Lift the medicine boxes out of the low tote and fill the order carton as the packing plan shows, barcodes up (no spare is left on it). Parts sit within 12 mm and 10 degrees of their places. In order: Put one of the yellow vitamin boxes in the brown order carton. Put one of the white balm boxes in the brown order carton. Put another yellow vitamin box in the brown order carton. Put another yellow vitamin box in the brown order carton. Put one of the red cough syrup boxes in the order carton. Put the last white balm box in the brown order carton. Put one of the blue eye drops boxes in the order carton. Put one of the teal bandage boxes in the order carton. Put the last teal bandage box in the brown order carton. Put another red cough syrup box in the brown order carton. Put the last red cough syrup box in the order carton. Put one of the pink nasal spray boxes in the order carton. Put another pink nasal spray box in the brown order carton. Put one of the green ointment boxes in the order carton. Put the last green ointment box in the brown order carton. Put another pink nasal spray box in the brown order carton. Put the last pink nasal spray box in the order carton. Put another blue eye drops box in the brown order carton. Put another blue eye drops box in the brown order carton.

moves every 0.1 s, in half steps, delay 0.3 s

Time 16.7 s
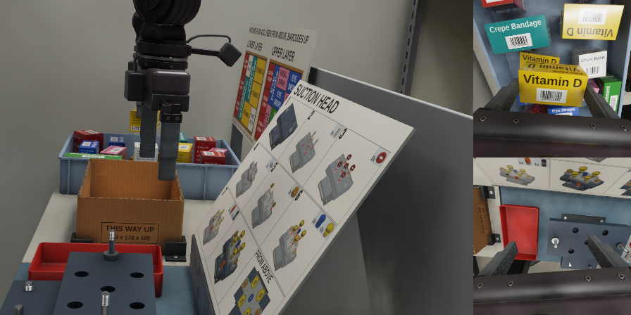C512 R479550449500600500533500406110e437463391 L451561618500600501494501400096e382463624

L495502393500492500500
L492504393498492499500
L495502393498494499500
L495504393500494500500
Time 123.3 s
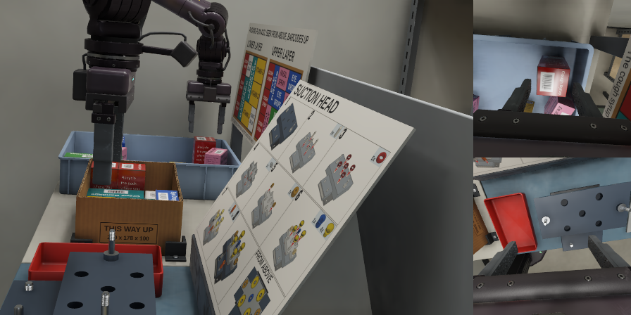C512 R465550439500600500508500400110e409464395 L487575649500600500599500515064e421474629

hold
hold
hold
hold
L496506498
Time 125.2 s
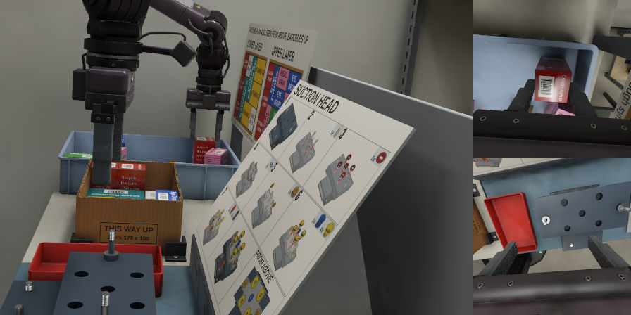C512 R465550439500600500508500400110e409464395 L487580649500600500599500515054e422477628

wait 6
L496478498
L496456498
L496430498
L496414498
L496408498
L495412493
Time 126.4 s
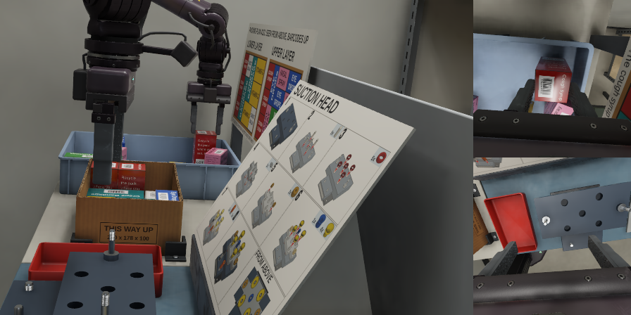C512 R465551439500600500508500400110e409464395 L487574649500600500599500515054e421474629

L490428466
L482450436
L479474412
L476490395e491488505
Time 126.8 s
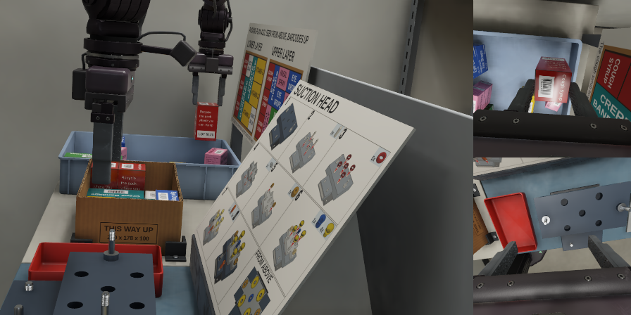C512 R465550439500600500508500400110e409464395 L487554647500600500599500515054e417465632

L474498389500500500500e498486499
L474502389e505486494
L476502390e515490487
L475502392e521496484
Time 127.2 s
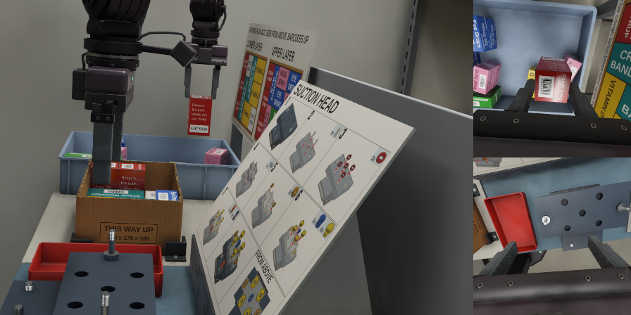C512 R465550439500600500508500400110e409464395 L482550627500600500599500515054e411461636

L473502391
L474502389498500499500e531492473
L476500390e537482465
L475500392e543488458
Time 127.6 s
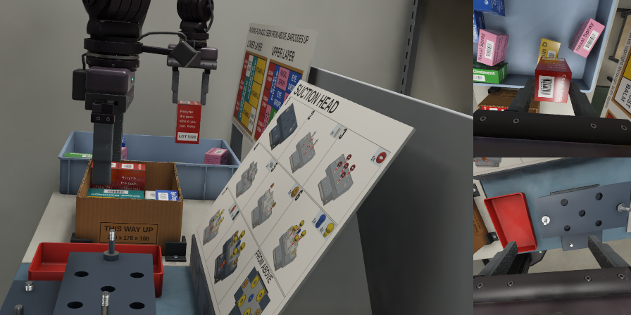C512 R465550439500600500508500400110e409464395 L477551603500600501599500515054e413458634

L474500394e544498455
L474502398e542502454
L479500414
L484500437
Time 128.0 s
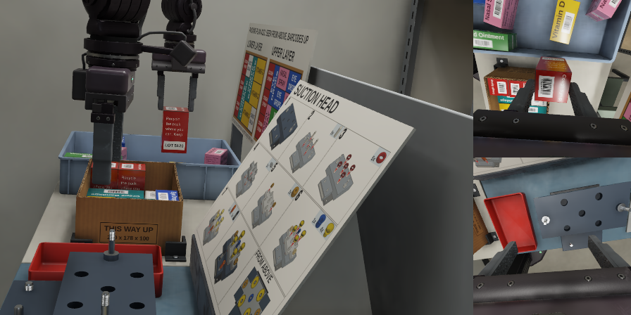C512 R465551439500600500508500400110e409464395 L471551578500600501599500515054e420456628

L489500468
hold
hold
hold
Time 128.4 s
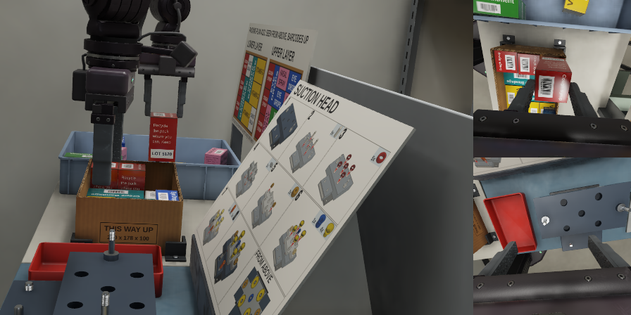C512 R465551439500600500508500400110e409464395 L467552561500600500599500515054e428457619

hold
L499496502
L498496504
L498498504
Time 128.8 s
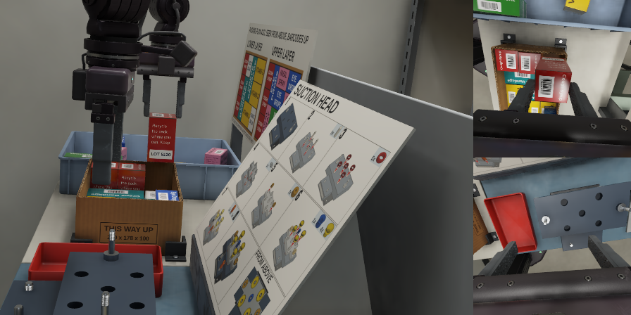C512 R465550439500600500508500400110e409464395 L467552561500600500599500515054e428457618

hold
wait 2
L497508501
L495520502
L496538503
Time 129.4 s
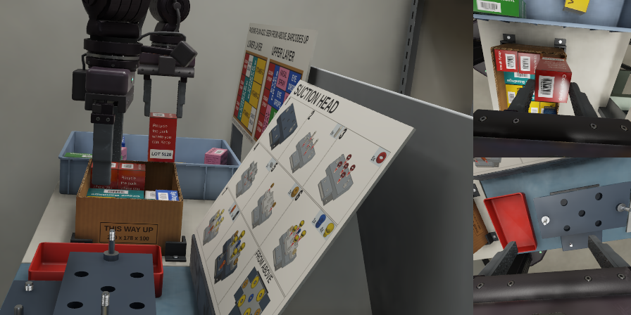C512 R465551439500600500508500400110e409464395 L468552561500600500599500515054e428457618

L497552501
L499556502
L498556504
L496556503e512526484
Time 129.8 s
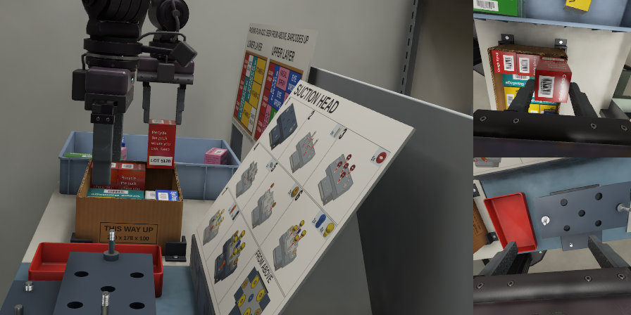C512 R465551439500600500508500400110e409464395 L467557561500600500599500515054e429459618

L496552500
L497540501
L496526503
L498512504
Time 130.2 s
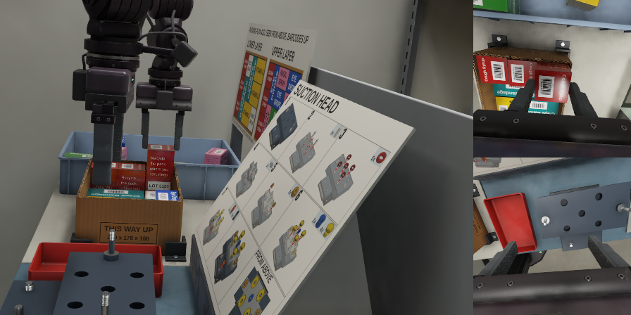C512 R465551439500600500508500400110e409464395 L467570561500600500599500515054e431466616

hold
hold
hold
L497498501500500500514
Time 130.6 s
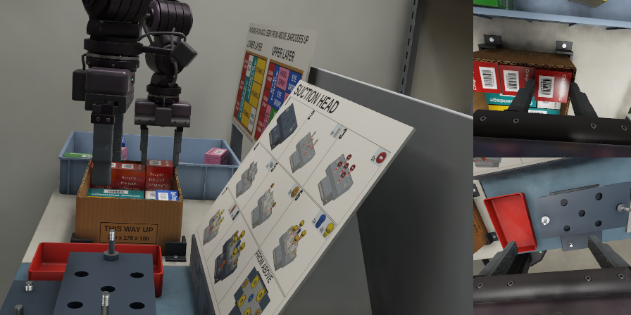C512 R465551439500600500508500400110e409464395 L467577561500600500599500515054e432470615

L497498501500500500506
hold
hold
hold
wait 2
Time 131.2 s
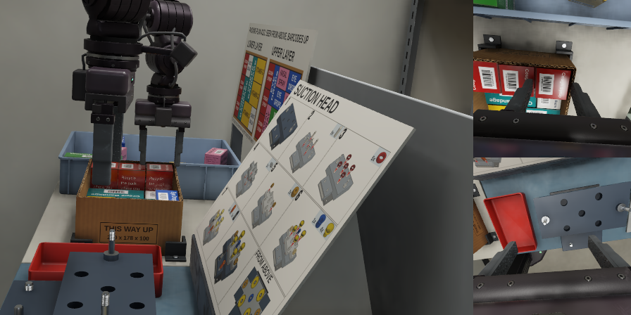C512 R465551439500600500508500400110e409464395 L467577561500600500599500515068e432470615

hold
L497498501
L497494501
L496486505500508500529
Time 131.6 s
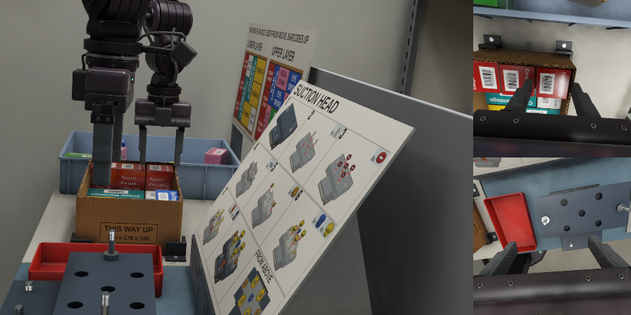C512 R465551439500600500508500400110e409464395 L467577561500600500599500515060e432470615

L490478511500518500500
L484476519500528500500
L478480527500534500500
L475486532500538500500
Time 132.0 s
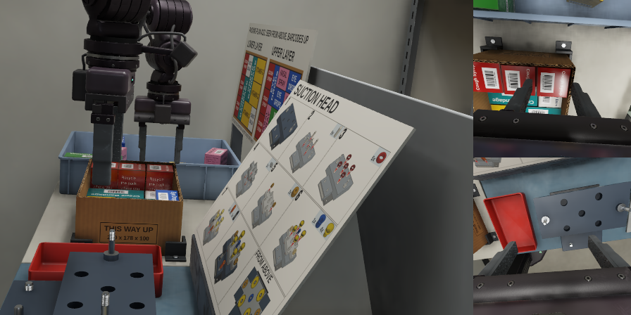C512 R465551439500600500508500400110e409464395 L467575562500600500599500510060e432469615

L474490536500538500500e479480525
L473494538500538500500
L472496535500538500500
L470498534500536500500e471508532
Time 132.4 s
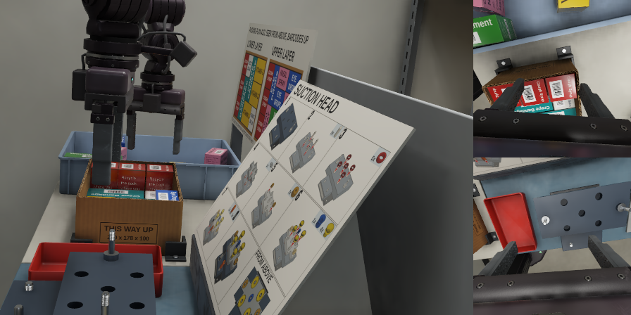C512 R465551439500600500508500400110e409464395 L462571568500600500599500484089e428465621

L471498537500536500500e468512533
L471500537502538501500e470504530
L472500535502538501500e472508526
L472500535500538500500e466510528
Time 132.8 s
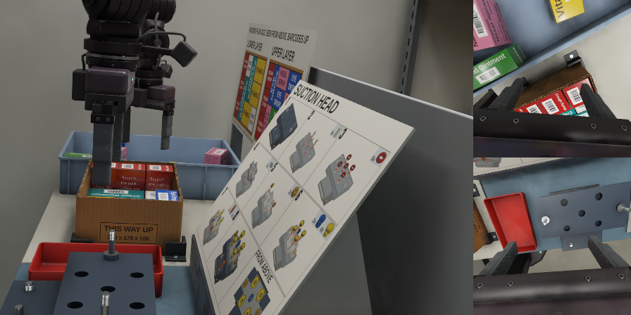C512 R465551439500600500508500400110e409464395 L457571575500600500590500456089e422463628

L471500537500538500500e465508525
L469500536500538500500e464512525
L472498535500538500500e461516525
L472498535500538500500
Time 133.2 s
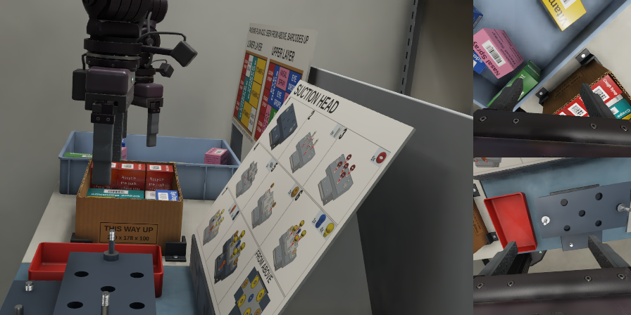C512 R465551439500600500508500400110e409464395 L450571584500600500570500429089e412465636

L472500535500538500500
L472500535502538501500
L470500534502538501500e460510518
L472502535500538500500e458516517
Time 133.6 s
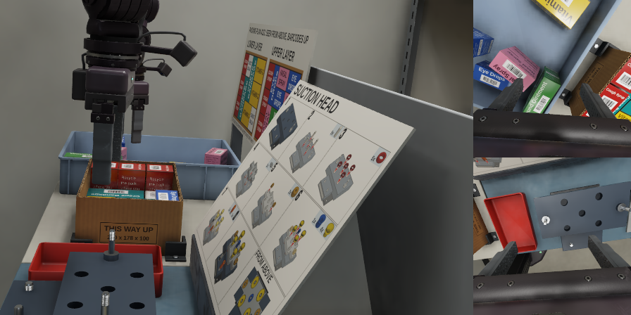C512 R465550439500600500508500400110e409464395 L445571591501600500550500413089e404467641

L472504535500536500500
L472508535500538500500
L473512533500538500500
L478516527500534500500
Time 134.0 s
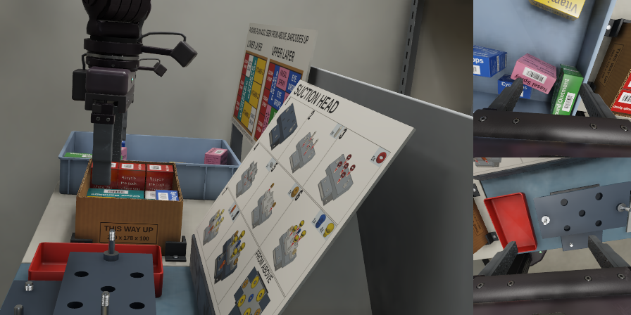C512 R465550439500600500508500400110e409464395 L439571599500600500522500403089e394469646

L484522519502530501500
L490522511502522501500
L496516503e502510501
L497508501
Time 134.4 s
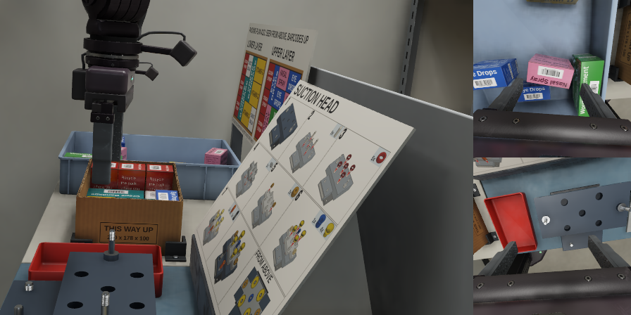C512 R465550439500600500508500400110e409464395 L434574605501600500495500400089e384470648

hold
hold
hold
L498500499
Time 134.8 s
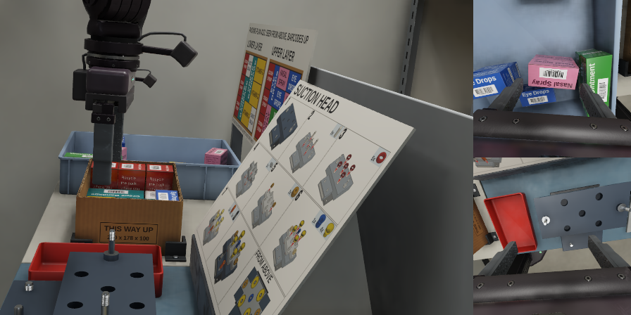C512 R465551439500600500508500400110e409464395 L433578606500600500488500401089e384472648

hold
L498506499
L496514500
L496520500
L496522500
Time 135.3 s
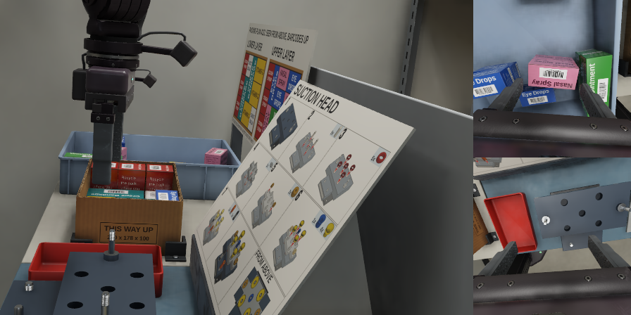C512 R465550439500600500508500400110e409464395 L433578606500600500488500401089e384472648

L498514499
hold
hold
L497498501500500500486
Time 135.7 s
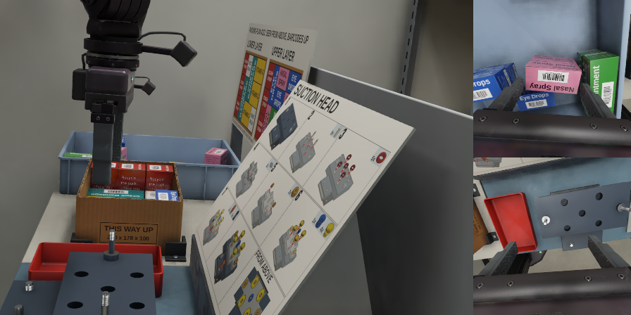C512 R465550439500600500508500400110e409464395 L433582606500600500488500401089e386473648

hold
hold
hold
hold
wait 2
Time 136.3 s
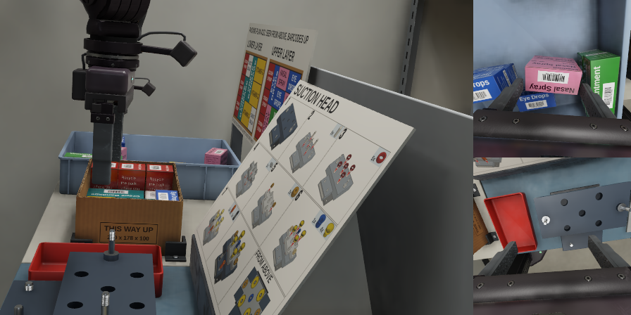C512 R465550439500600500508500400110e409464395 L433583606500600500488500401081e386473648

hold
hold
hold
L499498497
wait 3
L498480499
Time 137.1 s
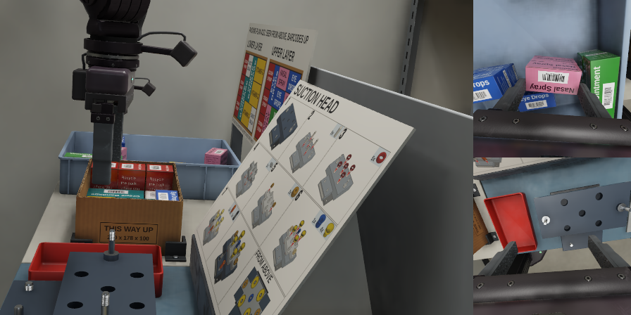C512 R465550439500600500508500400110e409464395 L433582606500600500488500401080e386473648

L498456499498500499500
L498434499
L498422495
L510434476500496500500
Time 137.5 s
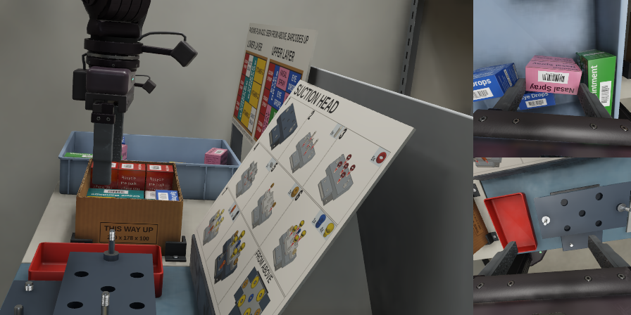C512 R465550439500600500508500400110e409464395 L433579606500600500488500401080e386473648

L524454451502492501500
L538474427501492503500
L546490411500492500500e612478461
L548498406498492499500e614482449
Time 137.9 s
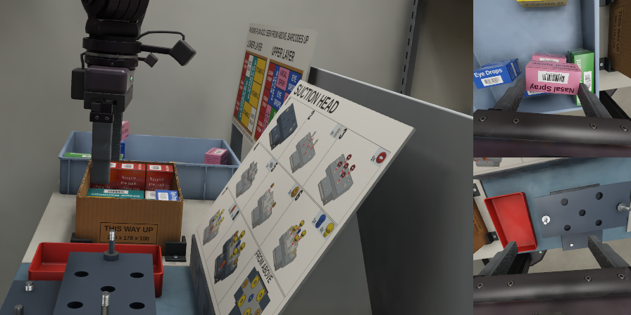C512 R465550439500600500508500400110e409464395 L434565602501600500490500400080e381470649

L546500405498490499500e603496443
L544502406498490499500e595504437
L544500406501490498500
L546500405501490498500
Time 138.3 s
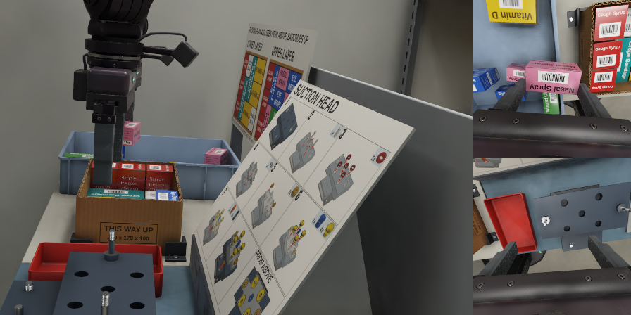C512 R465551439500600500508500400110e409464395 L446563580500600500498500400080e410467638

L546502407498492499500
L547502407498492499500
L547502409498490499500
L544500410498490499500e550490406
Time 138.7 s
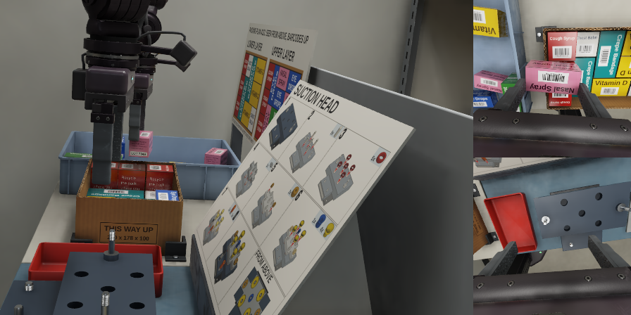C512 R465550439500600500508500400110e409464395 L456564561500600501505501400080e424467625

L540500417499492497500e541482407
L532500438501494498500e528494425
L519500460500496500500e516506454
L509496482e507502477
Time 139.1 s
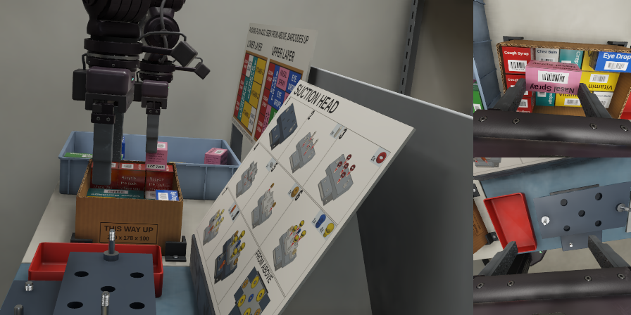C512 R465551439500600500508500400110e409463395 L467564539500600500513500401080e439467601

hold
hold
hold
hold
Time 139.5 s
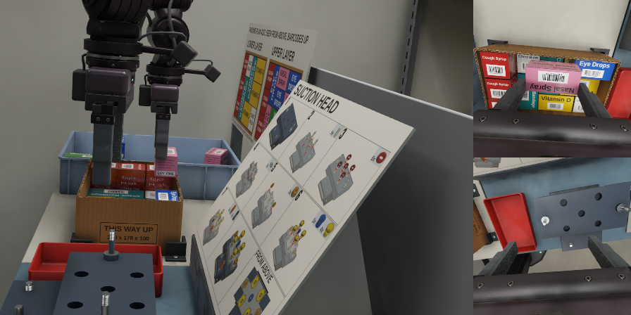C512 R465551439500600500508500400110e409464395 L470564533500600500514500401080e441467595

hold
L496512503
L496526503
L499546502
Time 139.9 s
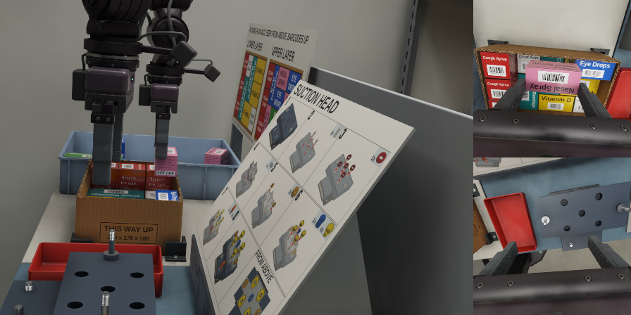C512 R465551439500600500508500400110e409464395 L470564533500600500514500401080e441467595

L502558501
L502550501
L501530498
L498512499
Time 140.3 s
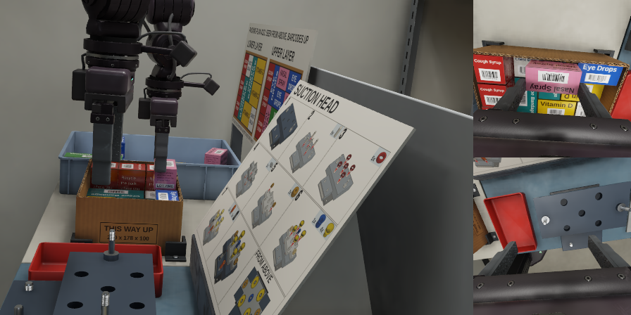C512 R465551439500600500508500400110e409464395 L471574533499600500514500401080e442473593

hold
hold
hold
hold
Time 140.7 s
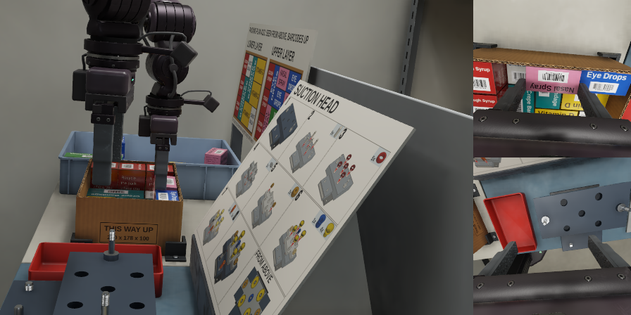C512 R465551439500600500508500400110e409464395 L471579532500600500514500401080e442475592

hold
L498498504
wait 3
L497500501500500500514
L497500501500500500508
hold
hold
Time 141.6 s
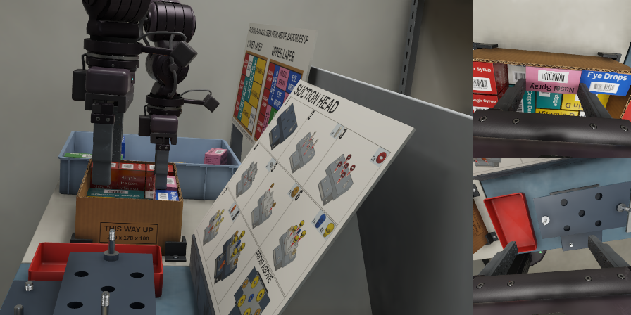C512 R465551439500600500508500400110e409464395 L471578533500600500514500401080e442475592

hold
L498498504
L498492504
L497484501
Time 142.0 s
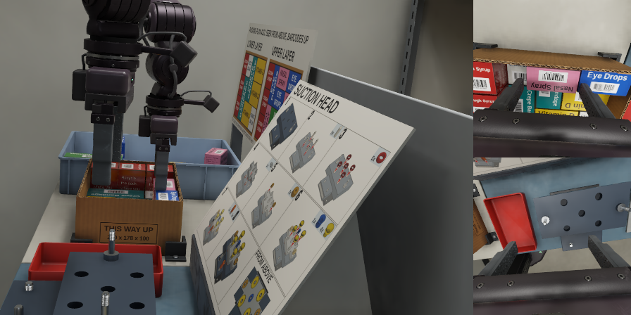C512 R465551439500600500508500400110e409464395 L471579532500600500514500401088e442475592

L491474514499492497462
L480466537499476497500
L469468558500466500500
L462480573499464502500
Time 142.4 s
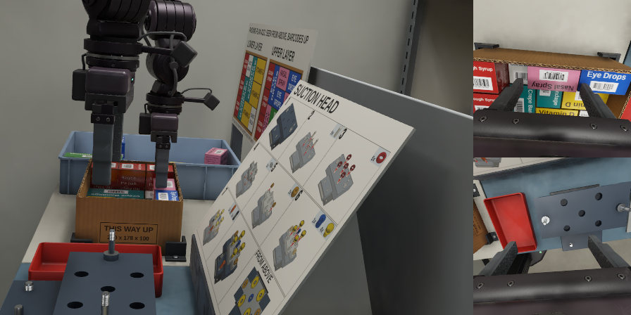C512 R465551439500600500508500400110e409464395 L471577533500600500514500401088e442475592

L461490579500462500500e467494573
L460498578500462500500e465494567
L460500578500462500500
L459500580499462502500
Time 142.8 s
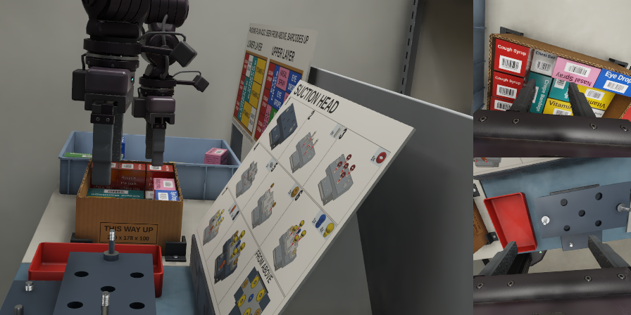C512 R465551439500600500508500400110e409464395 L465571544500600500536500407050e437472606

L459498580499462502500
L459500580500462500500
L459500580500462500500
L460500578500464500500
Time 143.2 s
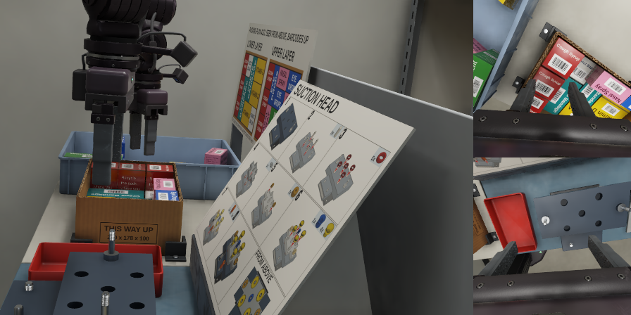C512 R465550439500600500508500400110e409464395 L456571564500600500565499424050e423472626

L460500578500464500500e430496548
L460500578500462500500e428492543
L460502578500462500500e425498535
L460504578500462500500
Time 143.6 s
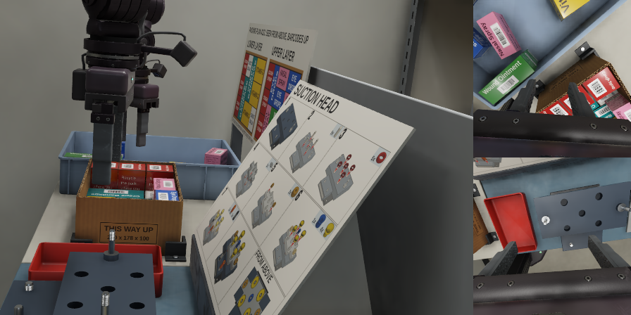C512 R465550439500600500508500400110e409464395 L448571579501600500582499443050e412472637

L462514573500462500500
L467530564502464501500
L476548544502474501500
L490562520500488500500
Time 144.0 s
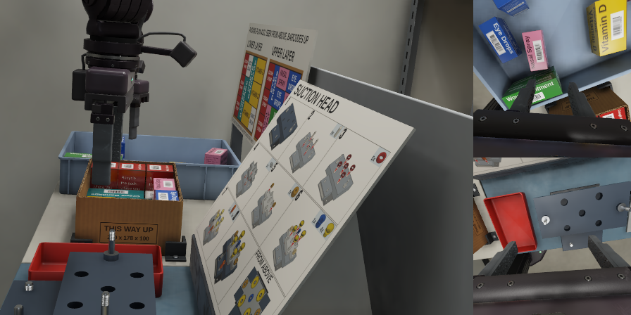C512 R465551439500600500508500400110e409464395 L439572599501600500596499473050e389472647

L498558504
L498542499
L498524499
hold
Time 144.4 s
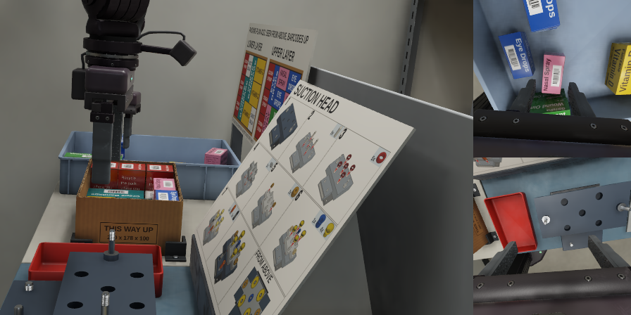C512 R465550439500600500508500400110e410464395 L435583606500600500599500489050e387475647

hold
L498498499
hold
hold
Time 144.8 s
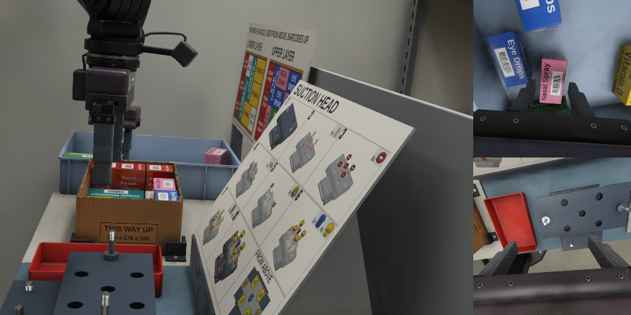C512 R465550439500600500508500400110e409464395 L435588606500600500599500489050e389476647

hold
L499498497
hold
hold
hold
